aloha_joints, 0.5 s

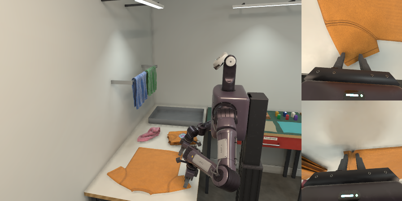R joints -20 39 -36 127 10 -70 41, 348 -151 817, 43 0 -90, 0 100 0, 24. L joints -6 57 -40 132 -58 -64 119, 268 181 816, 26 -1 -97, 0 -100 1, 43. Torso joints 774. Base. Camera 151 1306 1713, 26 -92 -31, -96 -26 -4
[-0.099, 0.991, -0.700, 2.310, -1.015, -1.113, 2.072, 0.39, -0.341, 0.679, -0.628, 2.212, 0.173, -1.219, 0.723, 0.22, 0.774, 0.000, 0.000, 0.000]

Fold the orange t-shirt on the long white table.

[-0.098, 0.983, -0.696, 2.302, -1.031, -1.114, 2.078, 0.14, -0.301, 0.679, -0.678, 2.201, 0.199, -1.238, 0.729, 0.09, 0.773, 0.000, 0.000, 0.000]
